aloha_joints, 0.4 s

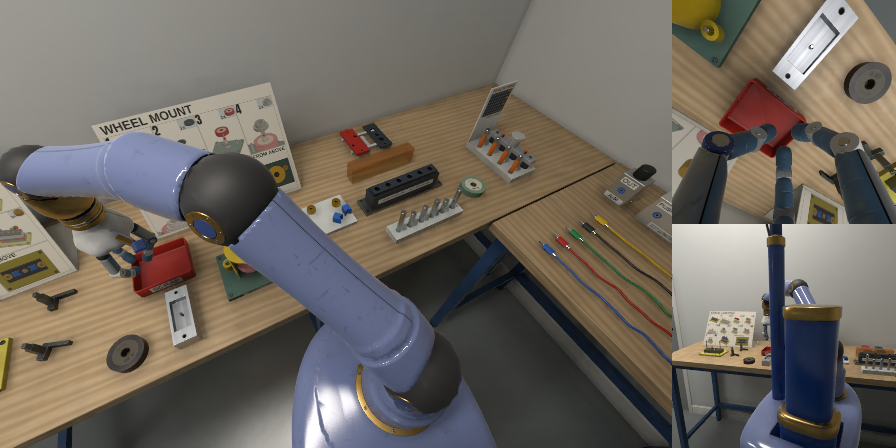R joints -46 42 14 65 -10 74 -53, 397 462 130, 0 0 -100, -39 92 0, 20, tips 0 -18 146, 15 9 147, -16 9 147. Torso joints 532. Base. Head -14 54. Camera 10 133 667, 57 -14 -81, -24 -97 0
[-0.805, 0.741, 0.246, 1.130, -0.168, 1.288, -0.931, 0.14, 0.000, -0.018, 0.146, 0.015, 0.009, 0.147, -0.016, 0.009, 0.147, 0.532, 0.000, 0.000, 0.000, -0.246, 0.943]

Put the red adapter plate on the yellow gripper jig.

[-0.809, 0.745, 0.246, 1.125, -0.169, 1.290, -0.928, 0.14, 0.000, -0.018, 0.146, 0.015, 0.009, 0.147, -0.016, 0.009, 0.147, 0.532, 0.023, -0.085, 0.001, -0.245, 0.943]
